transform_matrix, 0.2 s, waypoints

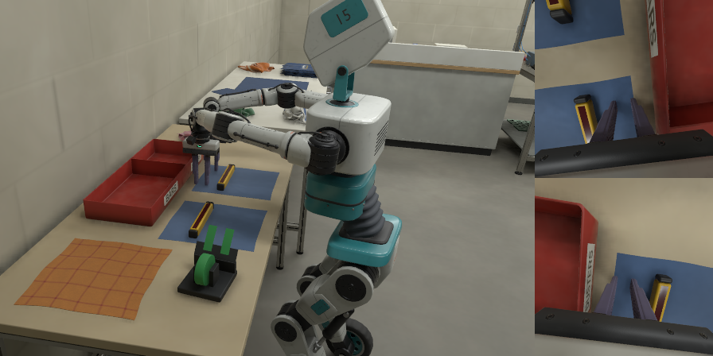R 614 -123 18, 0 0 -100, -96 -27 0, 28. L 578 12 18, 0 0 -100, 96 27 0, 30. Base. Camera -272 1360 770, 36 -84 -42, -91 -41 5
right matrix: 0.272 -0.962 -0.003 0.614 -0.962 -0.272 0.001 -0.123 -0.002 0.002 -1.000 0.018; gripper: 0.028
left matrix: -0.269 0.963 -0.003 0.578 0.963 0.269 0.000 0.012 0.001 -0.003 -1.000 0.018; gripper: 0.030
base: 0.000 0.000 0.000

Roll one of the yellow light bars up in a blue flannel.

right matrix: 0.272 -0.962 -0.001 0.614 -0.962 -0.272 0.001 -0.123 -0.001 0.001 -1.000 0.013
left matrix: -0.270 0.963 -0.001 0.578 0.963 0.270 0.000 0.012 0.000 -0.001 -1.000 0.013
